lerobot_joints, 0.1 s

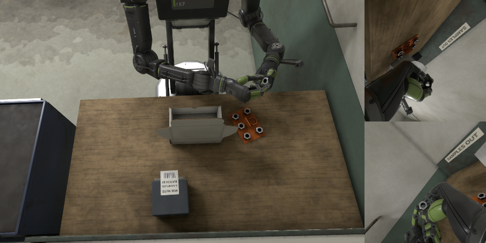R joints 33 1 -52 91 73 -18 42, 422 242 1013, -30 95 3, 95 29 15, 10, tips 15 29 124, 15 63 125, 6 44 73, -10 41 65, -21 39 59. L joints -20 10 19 124 105 -38 95, 416 251 1005, 54 -37 76, -71 28 64, 10, tips 16 -29 124, 15 -62 126, 7 -45 63, -10 -42 56, -22 -41 51. Torso joints 395. Base. Camera 888 -31 1774, -39 -3 -92, 2 100 -4
{"right_j1.pos": 33.2, "right_j2.pos": 0.6, "right_j3.pos": -52.4, "right_j4.pos": 90.9, "right_j5.pos": 73.4, "right_j6.pos": -18.4, "right_j7.pos": 41.8, "right_grip.pos": 10, "right_thumb_x.pos": 15.3, "right_thumb_y.pos": 28.6, "right_thumb_z.pos": 124.2, "right_index_x.pos": 15.5, "right_index_y.pos": 63.2, "right_index_z.pos": 124.8, "right_middle_x.pos": 6.1, "right_middle_y.pos": 44.1, "right_middle_z.pos": 72.8, "right_ring_x.pos": -9.7, "right_ring_y.pos": 40.6, "right_ring_z.pos": 64.6, "right_little_x.pos": -21.0, "right_little_y.pos": 39.3, "right_little_z.pos": 58.7, "left_j1.pos": -20.2, "left_j2.pos": 10.0, "left_j3.pos": 19.5, "left_j4.pos": 124.4, "left_j5.pos": 104.7, "left_j6.pos": -37.7, "left_j7.pos": 95.5, "left_grip.pos": 10, "left_thumb_x.pos": 15.6, "left_thumb_y.pos": -28.7, "left_thumb_z.pos": 124.2, "left_index_x.pos": 15.2, "left_index_y.pos": -62.3, "left_index_z.pos": 125.7, "left_middle_x.pos": 6.8, "left_middle_y.pos": -45.2, "left_middle_z.pos": 63.0, "left_ring_x.pos": -10.3, "left_ring_y.pos": -42.0, "left_ring_z.pos": 56.1, "left_little_x.pos": -21.7, "left_little_y.pos": -41.2, "left_little_z.pos": 51.1, "t1.pos": 395.3, "forward.pos": 0.0, "left.pos": 0.0, "turn_left.pos": 0.0}

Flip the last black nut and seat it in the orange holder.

{"right_j1.pos": 33.2, "right_j2.pos": 0.6, "right_j3.pos": -52.4, "right_j4.pos": 90.9, "right_j5.pos": 73.4, "right_j6.pos": -18.4, "right_j7.pos": 41.8, "right_grip.pos": 0, "right_thumb_x.pos": 16.1, "right_thumb_y.pos": 43.7, "right_thumb_z.pos": 120.4, "right_index_x.pos": 17.5, "right_index_y.pos": 50.5, "right_index_z.pos": 120.9, "right_middle_x.pos": 6.1, "right_middle_y.pos": 44.1, "right_middle_z.pos": 69.8, "right_ring_x.pos": -9.7, "right_ring_y.pos": 40.6, "right_ring_z.pos": 61.6, "right_little_x.pos": -20.0, "right_little_y.pos": 39.3, "right_little_z.pos": 55.7, "left_j1.pos": -20.2, "left_j2.pos": 10.0, "left_j3.pos": 19.5, "left_j4.pos": 124.4, "left_j5.pos": 104.7, "left_j6.pos": -37.7, "left_j7.pos": 95.5, "left_grip.pos": 0, "left_thumb_x.pos": 15.6, "left_thumb_y.pos": -39.7, "left_thumb_z.pos": 121.2, "left_index_x.pos": 17.2, "left_index_y.pos": -51.3, "left_index_z.pos": 121.7, "left_middle_x.pos": 6.8, "left_middle_y.pos": -45.2, "left_middle_z.pos": 62.9, "left_ring_x.pos": -10.6, "left_ring_y.pos": -42.3, "left_ring_z.pos": 55.8, "left_little_x.pos": -21.3, "left_little_y.pos": -41.2, "left_little_z.pos": 51.0, "t1.pos": 395.3, "forward.pos": 0.0, "left.pos": 0.0, "turn_left.pos": 0.0}
